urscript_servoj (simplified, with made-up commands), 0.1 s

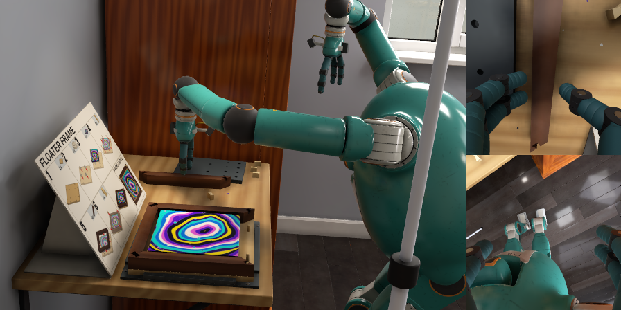R joints 146 83 -69 129 -42 101 5, 281 -177 283, 0 0 -100, -17 -99 0, 113, tips 0 -65 145, 12 64 147, -12 65 146. L joints 111 44 -74 65 -87 91 152, 624 121 57, 0 0 -100, -29 96 0, 34, tips 0 26 145, 12 -25 147, -12 -25 146. Torso joints 402. Base. Camera -13 1618 736, 29 -89 -36, -94 -33 5
right: servoj([2.5510, 1.4501, -1.2096, 2.2586, -0.7284, 1.7624, 0.0884])
right: rq_move(27)
right: set_thumb([0.000, -0.065, 0.145])
right: set_index([0.012, 0.064, 0.147])
right: set_middle([-0.012, 0.065, 0.146])
left: servoj([1.9342, 0.7594, -1.2899, 1.1327, -1.5233, 1.5945, 2.6611])
left: rq_move(187)
left: set_thumb([0.000, 0.026, 0.145])
left: set_index([0.012, -0.025, 0.147])
left: set_middle([-0.012, -0.025, 0.146])
set_torso([0.402])
set_base([0.000, 0.000, 0.0000])

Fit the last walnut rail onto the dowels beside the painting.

right: rq_move(28)
left: servoj([1.9342, 0.7595, -1.2900, 1.1321, -1.5221, 1.5958, 2.6604])
left: rq_move(186)
left: set_thumb([0.000, 0.026, 0.146])
left: set_index([0.012, -0.026, 0.147])
left: set_middle([-0.012, -0.024, 0.146])
set_base([0.000, 0.000, -0.0001])
